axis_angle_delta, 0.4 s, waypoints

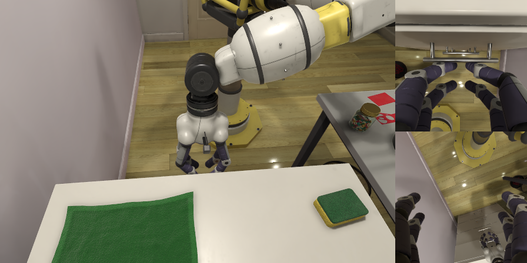R 449 129 411, 0 0 -100, -67 75 0, 202, tips 29 -117 235, 29 116 235, -29 116 235, -29 -116 235. L 671 665 40, 9 17 -98, 88 -47 0, 20, tips 29 23 235, 29 -23 234, -29 -23 235, -29 23 235. Camera 905 1007 703, -35 -56 -75, -85 53 0

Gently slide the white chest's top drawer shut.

left position: 0.1 0.1 0.5; rotation: 0.77 -0.63 0.05 0.6; gripper: 5.4; thumb: 0.0 1.8 0.0; index: 0.0 -1.9 0.0; middle: 0.0 -1.8 0.0; ring: 0.0 1.8 0.0
